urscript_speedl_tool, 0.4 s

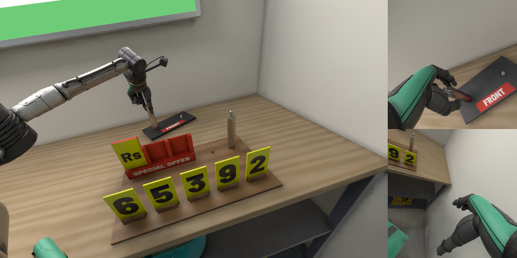R 313 83 -131, 0 100 0, 33 0 94, 96, tips 15 -12 123, 21 106 124, 4 106 125, -13 107 122, -28 104 102. L -224 238 578, 4 100 0, 53 -2 -85, 32, tips 15 -23 124, 24 -70 125, 6 -70 125, -10 -41 64, -22 -40 57. Base. Head 30 18. Camera 357, -8 53 84, 99 14 0

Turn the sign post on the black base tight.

speedl(in_tool([0.000, 0.000, 0.000, 0.00, 0.00, 0.00]), a=5) # right
rq_move(0) # right
set_thumb([0.000, 0.000, 0.000]) # right
set_index([0.000, 0.000, 0.000]) # right
set_middle([0.000, 0.000, 0.000]) # right
set_ring([0.000, 0.000, 0.000]) # right
set_little([0.000, 0.000, 0.000]) # right
speedl(in_tool([0.003, 0.003, 0.006, -0.01, 0.03, -1.82]), a=5) # left
rq_move(171) # left
set_thumb([0.000, 0.000, 0.000]) # left
set_index([0.000, 0.000, 0.000]) # left
set_middle([0.000, 0.000, 0.000]) # left
set_ring([0.000, 0.003, 0.005]) # left
set_little([0.000, 0.000, 0.003]) # left
set_base([0.000, 0.000, 0.000])
set_head([0.00, 0.00])
